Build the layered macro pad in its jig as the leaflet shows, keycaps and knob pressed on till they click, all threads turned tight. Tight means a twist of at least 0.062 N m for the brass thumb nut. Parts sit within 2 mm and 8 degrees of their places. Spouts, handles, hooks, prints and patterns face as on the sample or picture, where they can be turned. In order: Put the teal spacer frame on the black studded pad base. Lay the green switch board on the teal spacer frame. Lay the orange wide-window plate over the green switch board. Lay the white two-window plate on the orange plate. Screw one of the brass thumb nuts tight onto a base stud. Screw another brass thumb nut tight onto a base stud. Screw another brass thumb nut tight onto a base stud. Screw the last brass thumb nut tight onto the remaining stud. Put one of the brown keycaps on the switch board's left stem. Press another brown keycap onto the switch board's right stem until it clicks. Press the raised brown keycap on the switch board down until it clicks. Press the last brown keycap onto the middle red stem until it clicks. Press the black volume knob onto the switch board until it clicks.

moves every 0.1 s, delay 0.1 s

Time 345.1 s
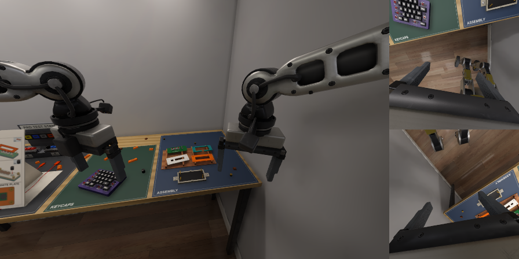C526 R531563312500600500404500527110e577483262 L441560310500600500596500474110e384503266 E516527

hold
E510500
E535500
E569500
E598499
E614499
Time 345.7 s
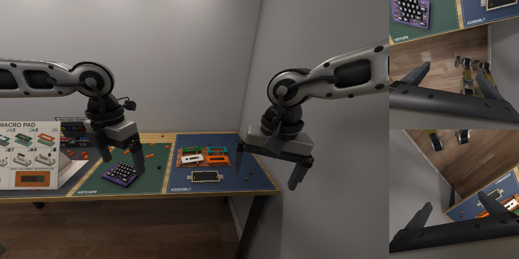C526 R550563303500600500412500548110e583483243 L462560321500600500588500452110e396503292 E529527

E610499
E588500
E554500
hold
hold
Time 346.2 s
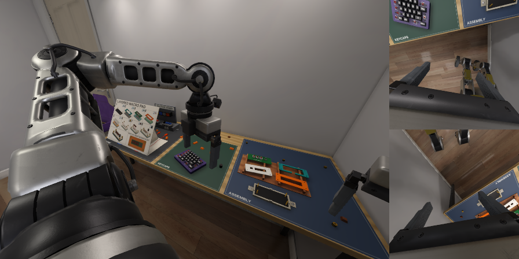C526 R577563275500600500441500581110e582483207 L505561328500600500560500420110e433503329 E554527

hold
hold
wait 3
B500500503
B500500509
B500500516
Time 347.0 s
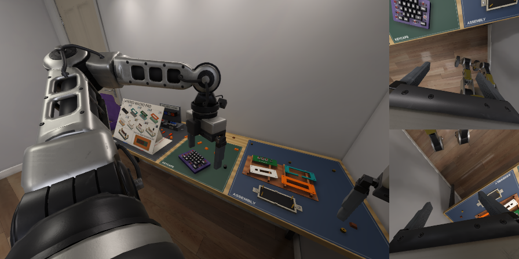C526 R578563274500600500442500581110e582483206 L506561328500600500559500419110e434503330 E554527

B500500522
B500500528
L499500500 B500500533
B500500539
R499500501 B500500544
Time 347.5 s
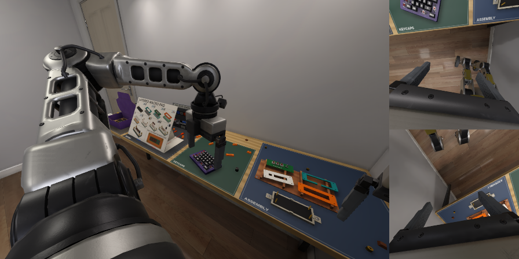C526 R578563274500600500442500581110e582483206 L505561328500600500559500419110e433503330 E554527

B500500550
B500500555
B500500559
B500500563
B500500567
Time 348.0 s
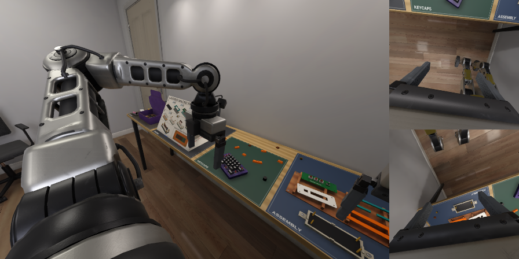C526 R577563274500600500442500581110e582484206 L505561328500600500559500419110e433503330 E554527

B500500571
L499500500 B500500574
B500500577
B500500580
B500500582
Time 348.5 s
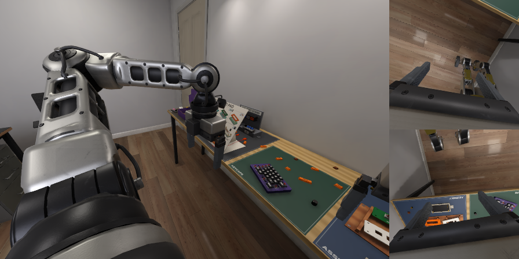C526 R577563274500600500442500581110e582483206 L505561328500600500559500419110e433503330 E554527

B500500583
B500500584
B500500585
B500500585
B500500585
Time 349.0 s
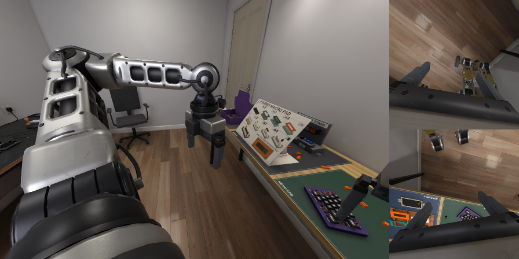C526 R577563274500600500442500581110e582483206 L505561328500600500559500419110e433503330 E554527

B500500584
B500500583
B500500581
B500500580
B500500577
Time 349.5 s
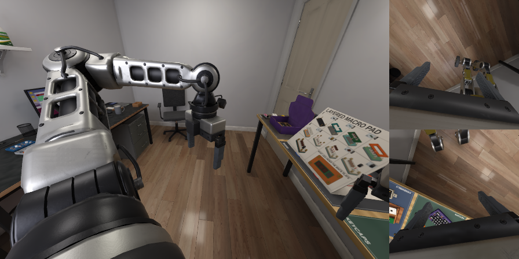C526 R577563274500600500442500581110e582483206 L505561328500600500559500419110e433503330 E554527

B500500574
B500500571
B500500568
B500500563
B500500559
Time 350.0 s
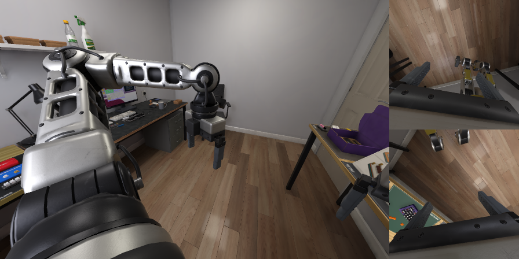C526 R577563274500600500442500581110e582483206 L505561328500600500559500419110e433503330 E554527

B500500554
B500500550
L501500500 B500500544
B500500539
B500500533
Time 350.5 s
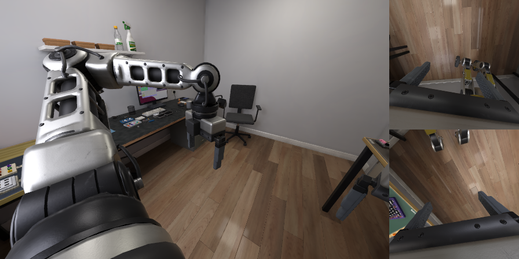C526 R577563274500600500442500581110e582483206 L505561328500600500559500419110e433503330 E554527

B500500527
B500500521
R501500499 B500500516
L501500500 B500500510
B500500503
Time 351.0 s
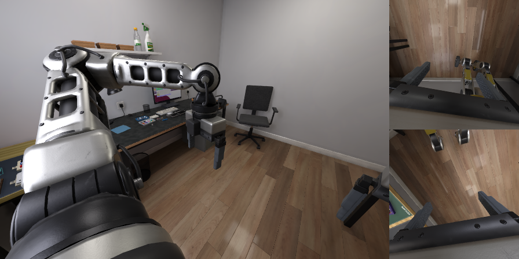C526 R578563274500600500442500581110e582483206 L506561328500600500559500419110e434503330 E554527

B502500495
B507500486
B511500478
B516500469
L501500500 B520499461
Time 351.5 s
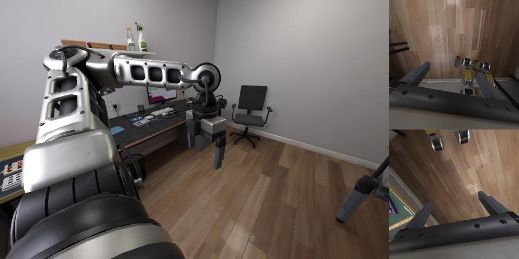C526 R578563274500600500442500581110e582483206 L506561328500600500559500419110e434503330 E554527

R501500499 B523499453
B526499446
B530498439
L501500500 B533498434
B535498429
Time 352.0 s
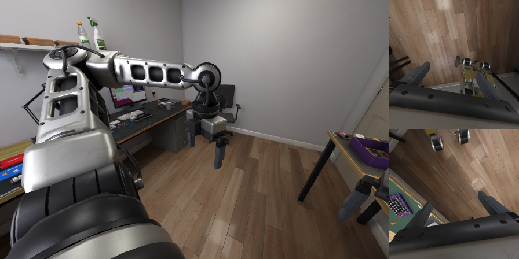C526 R578563274500600500442500581110e582483206 L506561328500600500559500419110e434502330 E554527

B536497425
B538497422
B539497420
B540497418
B540497418
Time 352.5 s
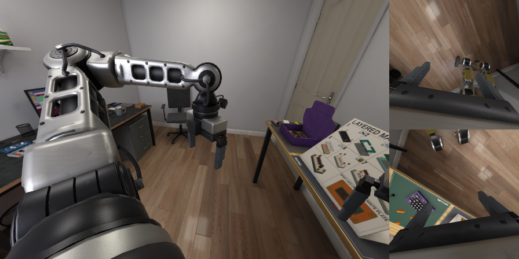C526 R578563274500600500442500581110e582483206 L506561328500600500559500419110e434502330 E554527

B540497419
B539497421
B537497424
B535498427
B533498432
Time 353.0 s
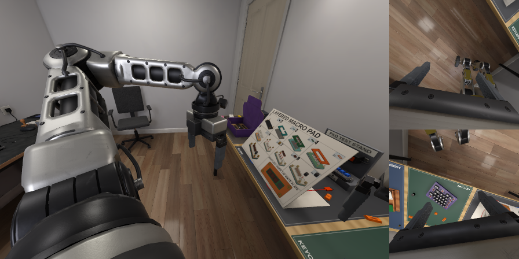C526 R578563274500600500442500581110e582483206 L506561328500600500559500419110e434502330 E554527

B531498437
B528498444
B525499450
B521500458
L499500500 B516500466
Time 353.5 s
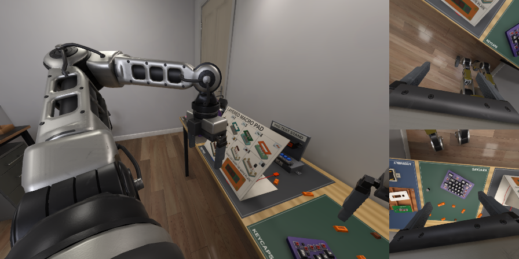C526 R578563274500600500442500581110e582483206 L506561328500600500559500419110e434502330 E554527

B512499474
R499500500 B508499483
L499500500 B504500492
R499500501
hold
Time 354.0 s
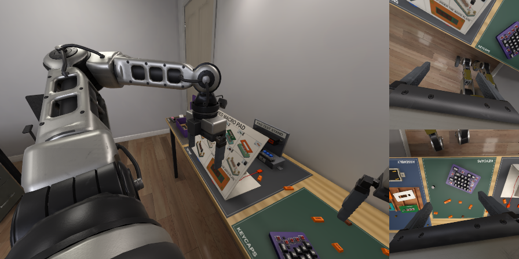C526 R578563274500600500442500581110e582484206 L506561328500600500559500419110e434503330 E554527

hold
hold
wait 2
E497500
E482502
E456504
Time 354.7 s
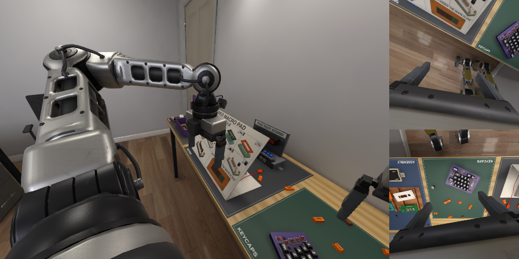C526 R577563274500600500441500581110e582484207 L505561328500600500559500419110e433503330 E554527

E424508
E394511
E369514
E352515
E344516
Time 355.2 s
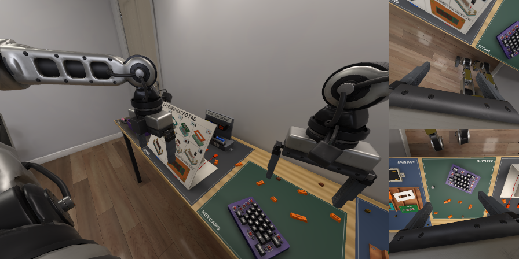C529 R546562306500600500410500543110e582482248 L457559319500600500590500457110e392501286 E526530

E345516
E356515
E375513
E402510
E435507
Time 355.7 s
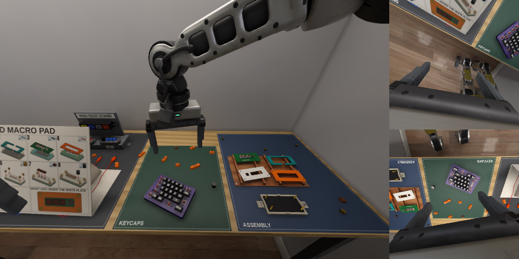C534 R477560316500600500405500467110e543481301 L404558263500600500594500533110e382500194 E481535

hold
hold
hold
hold
hold
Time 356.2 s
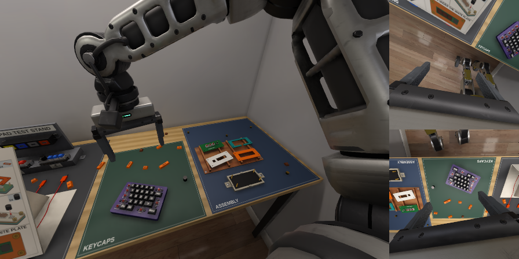C535 R463560311500600500412500452110e530480308 L400557247500600500588500548110e389499175 E471536

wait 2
R505502506500503500464
R512504515500507500500
R523507528500513500500e524512518
R533511539500519500500e535522526
R539514547500523500500e541529528
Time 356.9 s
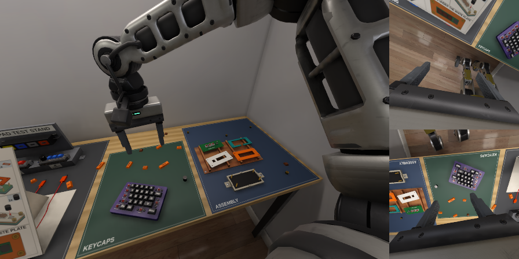C535 R470562320500600500406500465074e540485314 L400557247500600500588500548110e389499175 E471536

R541514549500525500500e542532524
R543515550500526500500e540532519
R544517549500525500500e538532514
R545519547500525499500e534530509
R545520545500525499500e530529506
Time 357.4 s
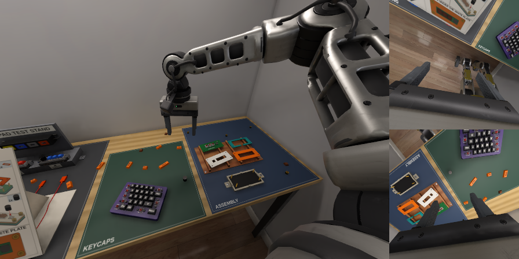C535 R493571347500600499401500511074e561503324 L400557247500600500588500548110e389499175 E471536

R546522542501525500500e529527503
R549524538501525500500e529526500
R552526533500525500500e527522497
R553527528500525500500e527522495
R555528523501525499500e528523493
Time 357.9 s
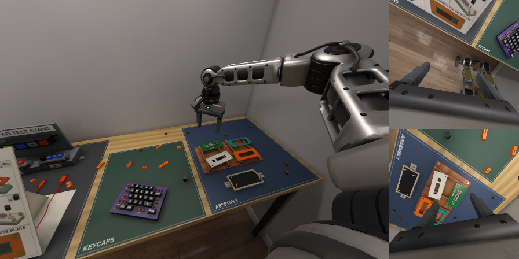C535 R520583367499600499417500556074e577516323 L400557247500600500588500548110e389499175 E471536

R557529520501525499500e526520491
R558530520500525500500e521516491
R557529520500525500500e516516493
R553527519500523500500e513519494
R548525516501521500500e509516496
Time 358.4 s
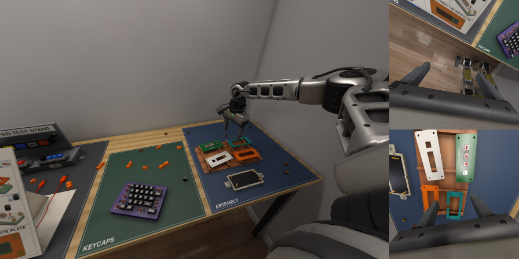C535 R551599379500600499452501588074e588527319 L400557247500600500588500548110e389499175 E471536

R536519512501516499500
R522511508500510499500
R510505504500504500500
hold
hold
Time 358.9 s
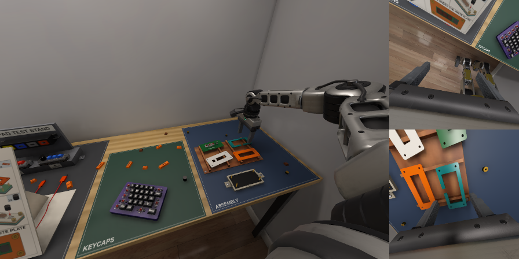C535 R565607383500600500472500596074e588529319 L400557247500600500588500548110e389499175 E471536

hold
hold
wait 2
R500506500500500500493
R500512500
R500515501500499500500
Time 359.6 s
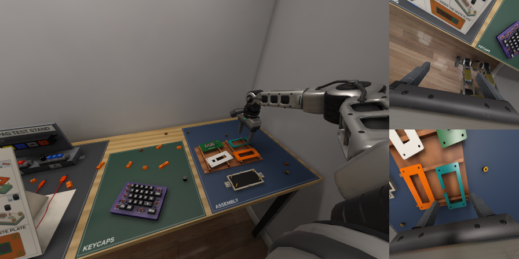C535 R564608383500600500471500596067e588530320 L400557247500600500588500548110e389499175 E471536

R500515501
R500513500
R500510500
R500505500
R500502500
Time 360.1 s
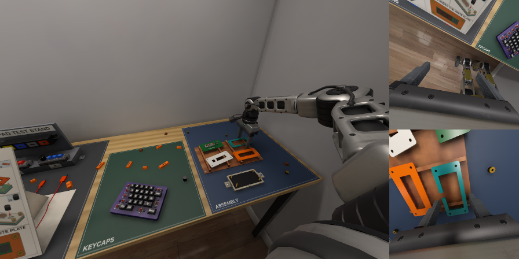C535 R564615384500600500471500596067e586533321 L400557247500600500588500548110e389499175 E471536

hold
R500502500500500500482
hold
hold
R500502500500500500492
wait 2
R500493500500500500504
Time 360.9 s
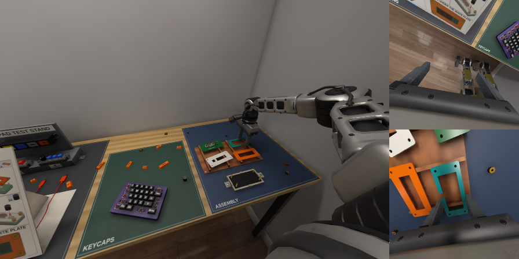C535 R564615384500600500471500596053e586533321 L400557247500600500588500548110e389499175 E471536

R500484499500501500500
R499478495500507500500
R497478489500516500500
R494486480500532500500
R491495472500546500500
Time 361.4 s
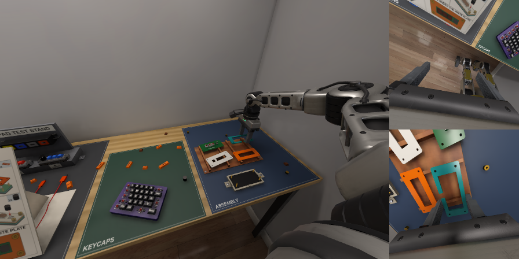C535 R563606381500600501488499599053e592529316 L400557247500600500588500548110e389499175 E471536

R490500468499552500500e518497484
R489500467499554500500e517500485
R489500467500554500500e517505484
R489500467500554500500e516505484
R489500467500555501500
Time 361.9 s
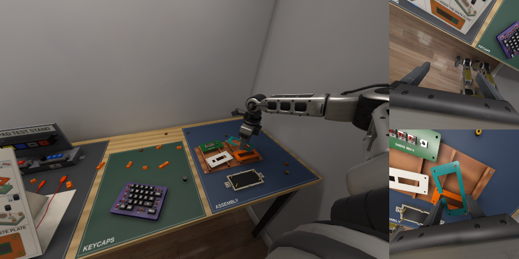C535 R558605363501600500575499566053e602530308 L400557247500600500588500548110e389499175 E471536

R489500467500555500500
R490500467499555500500
R489500467499555500500
R489500467500554500500
R489500467500554500500
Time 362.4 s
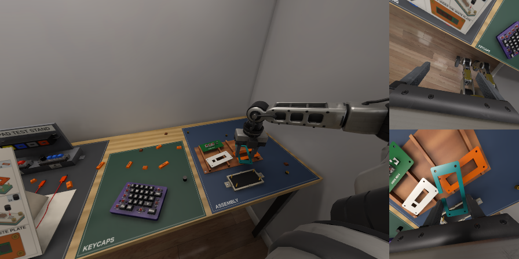C535 R552605345500600500595500470053e607533301 L400557247500600500588500548110e389499175 E471536

R489500467500555501500
R490501468499553500500
R492504474499543500500
R494507482500530500500
R497510491500516500500
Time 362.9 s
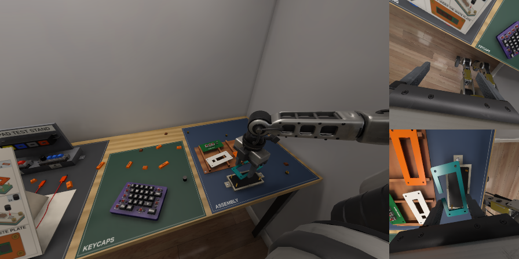C535 R547606329500600500537500407053e610534298 L400557247500600500588500548110e389499175 E471536

R499512497
R500508500
hold
hold
hold
hold
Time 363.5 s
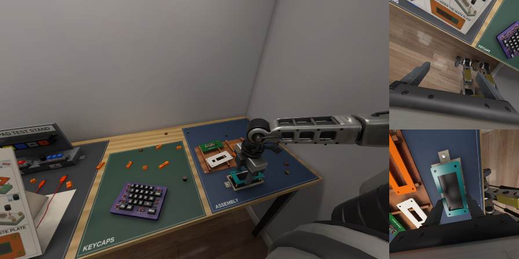C535 R546610327500600500528500404053e609534299 L400557247500600500588500548110e389499175 E471536

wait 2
R500501500500501500500
R501503500
R501505500
R500505500
R500505500
R500505500
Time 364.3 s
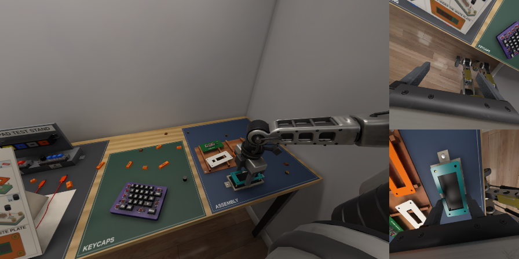C535 R547612327500600500527500404053e609534299 L400557247500600500588500548110e389499175 E471536

R500505500
R500505500
R500505500
R500505500
R500505500
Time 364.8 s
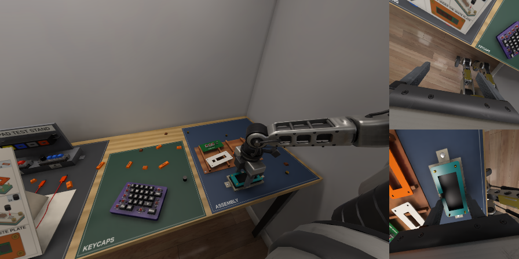C535 R547615327500600500528500404053e608534300 L400557247500600500588500548110e389499175 E471536

R500505500
R500504500500500500513
hold
hold
hold
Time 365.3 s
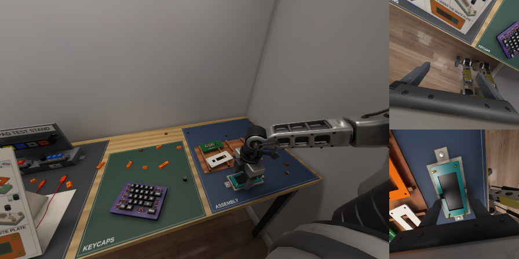C535 R547617327500600500527500404066e608534301 L400557247500600500588500548110e389499175 E471536

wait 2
R500493500
R500485500
R499477502
R496475506
R486482522
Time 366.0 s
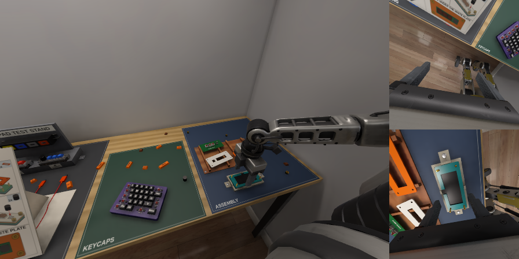C535 R546608329500600500527500404066e609534299 L400557247500600500588500548110e389499175 E471536

R477491538500499500508e474490533 Le500500501
R470498549500498500500
R467500553500498500500
R466501553500498500500
R467501553501498500500
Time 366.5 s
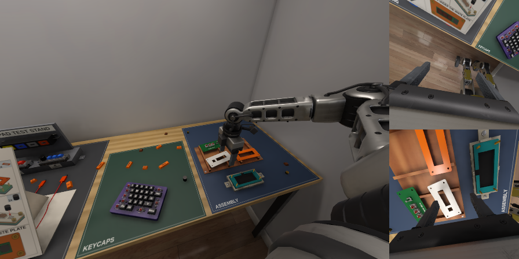C535 R530606354500600500530499405074e589529319 L400557247500600500588500548110e389499175 E471536

R469502550
R472502544500498501500e457501520
R480501532
R488501520
R495501509
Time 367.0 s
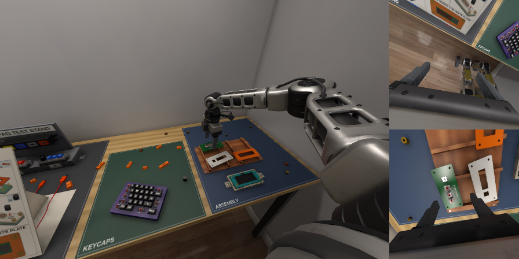C535 R517606374500600499533499405074e569530328 L400557247500600500588500548110e389499175 E471536

R499500503501500500500
hold
hold
hold
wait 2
R500506500500498500492
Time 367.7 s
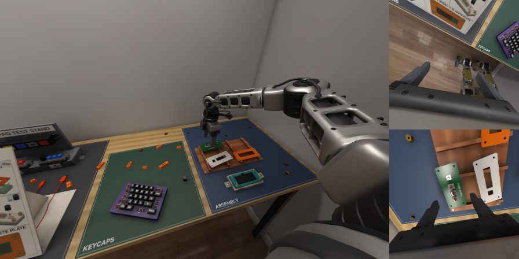C535 R517606375500600500533500405074e569530328 L400557247500600500588500548110e389499175 E471536

R500513500500497500500
R500516500500497499500
R500516500500498499500
R500513500500499500500
R500510499
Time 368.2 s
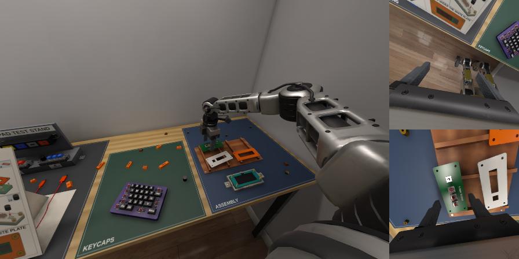C535 R517614375500600500537500407066e567534329 L400557247500600500588500548110e389499175 E471536

R500505500
R500502500
hold
R500500500500500500482
R500500500
